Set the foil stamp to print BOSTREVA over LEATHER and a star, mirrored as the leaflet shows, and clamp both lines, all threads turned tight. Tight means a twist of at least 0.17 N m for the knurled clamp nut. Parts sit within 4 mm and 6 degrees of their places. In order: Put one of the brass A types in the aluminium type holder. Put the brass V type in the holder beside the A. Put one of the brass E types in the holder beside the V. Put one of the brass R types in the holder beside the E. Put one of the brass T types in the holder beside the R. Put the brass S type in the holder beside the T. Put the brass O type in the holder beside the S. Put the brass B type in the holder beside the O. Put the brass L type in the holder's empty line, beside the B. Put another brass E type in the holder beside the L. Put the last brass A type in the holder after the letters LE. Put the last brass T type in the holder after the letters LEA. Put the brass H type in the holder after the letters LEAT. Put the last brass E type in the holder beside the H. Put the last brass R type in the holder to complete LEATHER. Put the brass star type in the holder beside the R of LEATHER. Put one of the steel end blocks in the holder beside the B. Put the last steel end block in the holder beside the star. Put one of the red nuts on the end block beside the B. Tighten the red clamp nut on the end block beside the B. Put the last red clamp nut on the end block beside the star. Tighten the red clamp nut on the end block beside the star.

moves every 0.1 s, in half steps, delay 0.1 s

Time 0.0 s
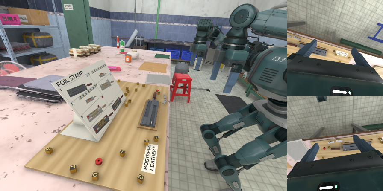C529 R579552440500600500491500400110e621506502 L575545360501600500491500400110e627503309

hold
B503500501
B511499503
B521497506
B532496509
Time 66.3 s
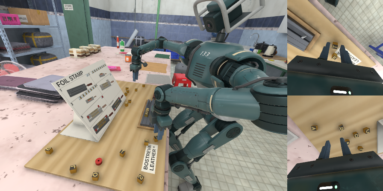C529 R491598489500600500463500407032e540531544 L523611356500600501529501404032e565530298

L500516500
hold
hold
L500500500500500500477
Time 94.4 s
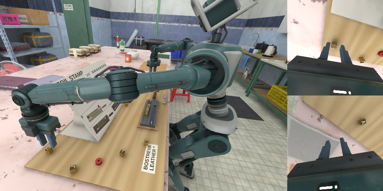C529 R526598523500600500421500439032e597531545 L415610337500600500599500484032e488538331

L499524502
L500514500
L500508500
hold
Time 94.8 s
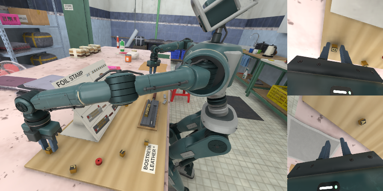C529 R526598523500600500421500439032e597531545 L415614337500600500599500484032e488540331

L500500500
L500500500500500500477
hold
hold
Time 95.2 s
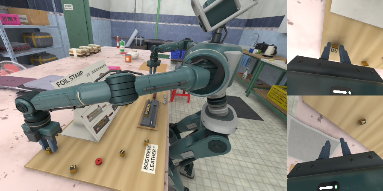C529 R526598523500600500421500439032e597531545 L415614337500600500599500484018e488540332

hold
hold
hold
L497486498
L492466493
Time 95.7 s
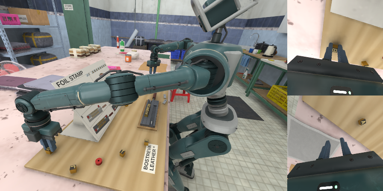C529 R526598523500600500421500439032e597531545 L414612336500600500599500484017e487540332

L488436484
L492416470
L508418438
L530436411
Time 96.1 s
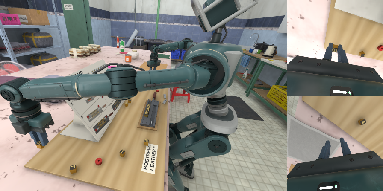C529 R526598523500600500421500439032e597531545 L415595326500600500599500484017e489534329

L554458420e557472415
L574476450500502500500e574482402
L588486474e585502403
L598494498e588520414
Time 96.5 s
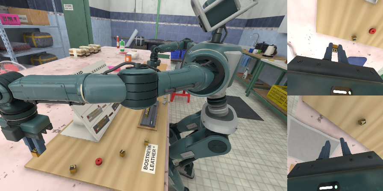C529 R526598523500600500421500439032e597531545 L431590316499600500598501482017e504531309

L604500520e587532427
L604504548501500498500
L602506572
L595508588501502498500
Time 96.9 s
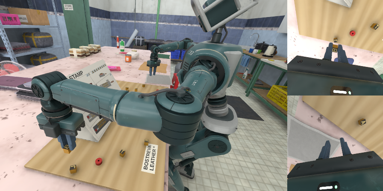C529 R526598523500600500421500439032e597531545 L451591326499600500598501482017e521538297

L587510598
L580510603
L575510607
L573510610503500499500
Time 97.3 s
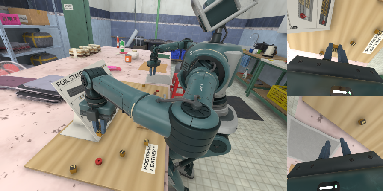C529 R526598523500600500421500439032e597531545 L471593350499600499598501481017e523540295

L570512611
L570512611
Re501500498 L569510613e433462545
L569510613502500497500
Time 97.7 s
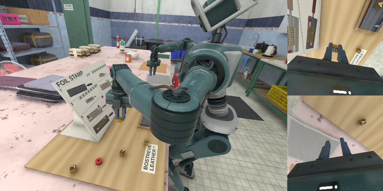C529 R526598523500600500421500439032e597531545 L486595374499600500598501481017e513534302

L570510611
L572512612
L572512612e412462618
L572512612e420464629
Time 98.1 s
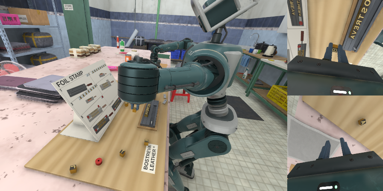C529 R526598523500600500421500439032e597531545 L499597394499600499598501481017e494525322

L572512612e432474645
L567510605e449484643
L560510594e465494630
L546508570e481502595
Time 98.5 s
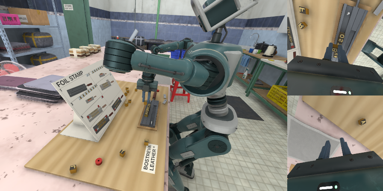C529 R526598523500600500421500439032e597531545 L514600418499600499598501481017e483521352

L530506545e492502560
L515502522e496502528
Le500500509
hold
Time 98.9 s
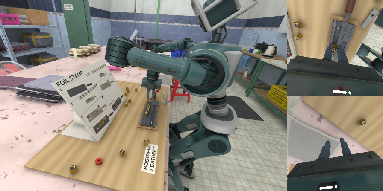C529 R526598523500600500421500439032e597531545 L517600422499600500598501482017e482521360

hold
L501508507501500498500
L500518512
L501526507
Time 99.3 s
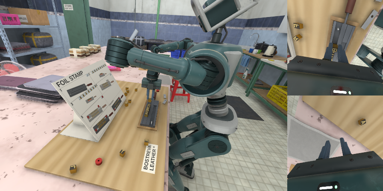C529 R526598523500600500421500439032e597531545 L517602423500600500598500482017e482522361

L501530503
L502528501
L500522500
L500516500
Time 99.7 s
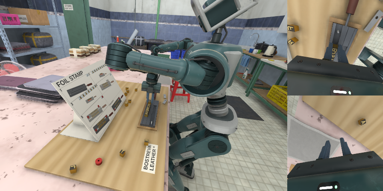C529 R526598523500600500421500439032e597531545 L517608424500600500598500482017e481526363

L500514500
L499512497
L498508495
hold
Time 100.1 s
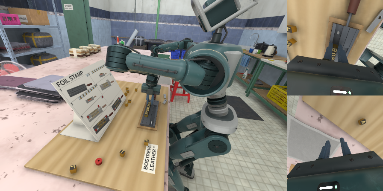C529 R526598523500600500421500439032e597531545 L517610423500600501598500482017e481527363

L498508495498500499500
hold
hold
L500508496500500500510
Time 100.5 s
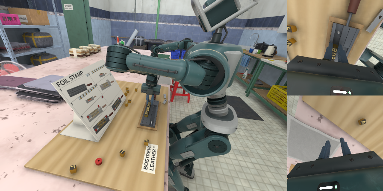C529 R526598523500600500421500439032e597531545 L517610423500600500598500482017e481527363

L500508496500500500508
hold
hold
L500490500
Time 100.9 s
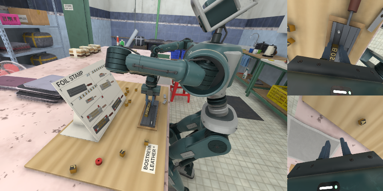C529 R526598523500600500421500439032e597531545 L517611423500600500598500482025e481528363

L500474500
L488460484e507470472
L470450455
L450456426500500500507
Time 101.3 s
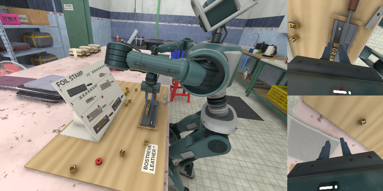C529 R526598523500600500421500439032e597531545 L514603418500600500598500482025e482523354

L436474402
L429490391
L426498387497498501500
L424502386497494501500e579530372
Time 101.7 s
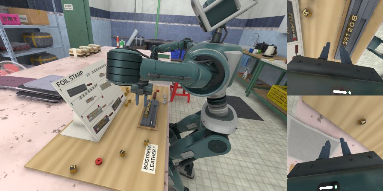C529 R526598523500600500421500439032e597531545 L499599396501600501598499482032e494526323

L425504384497490501500e585534390
L427506385497486501500e584542409
L424506386497482501500
L425506384497478501500
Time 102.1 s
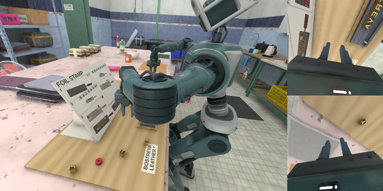C529 R526598523500600500421500439032e597530545 L483600371501600501600499492032e512534302

L425506384497478501500
L424506383497478501500
L423506385497478501500e530518483
L425506384497480501500e521514491
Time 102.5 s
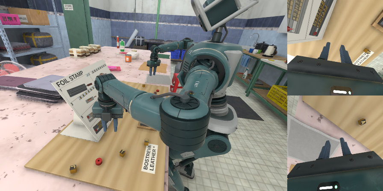C529 R526598523500600500421500439032e597531545 L468601346501600501600499509032e523539296

L424504383496480502500e508506498
L426504387496478502500
L430504396497480501500
L444504416497484501500
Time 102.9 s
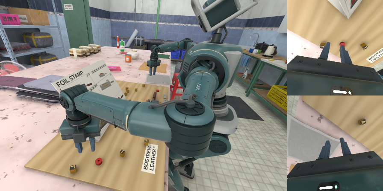C529 R526598523500600500421500439032e597531545 L451602320501600501597499525032e522539296

L461502443497490501500
L478500469497494501500
L488498489
hold
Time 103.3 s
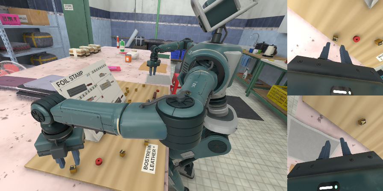C529 R526598523500600500421500439032e597531545 L447602315501600500596499528032e519538298

L500500500499500502500
hold
hold
L498516503
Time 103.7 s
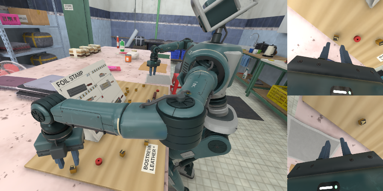C529 R526598523500600500421500439032e597531545 L447602314500600499596500529032e520538297

L498532508502500501500
L501540507
L500538504
L501532503
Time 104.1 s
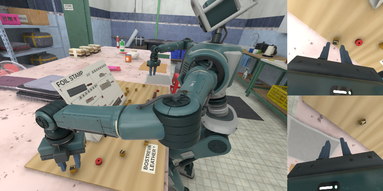C529 R526598523500600500421500439032e597531545 L447610316500600500596500529032e518539298

L499524502
L500514500
L500506500
hold
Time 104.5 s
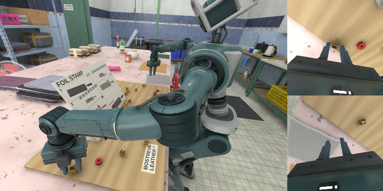C529 R526598523500600500421500439032e597531545 L447613316500600500596500529032e517539299

hold
L500500500500500500477
hold
hold
hold
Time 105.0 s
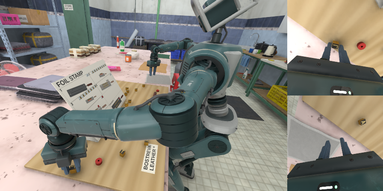C529 R526598523500600500421500439032e597531545 L447613316500600500596500529018e517539299

hold
hold
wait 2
L501486498
L502470501
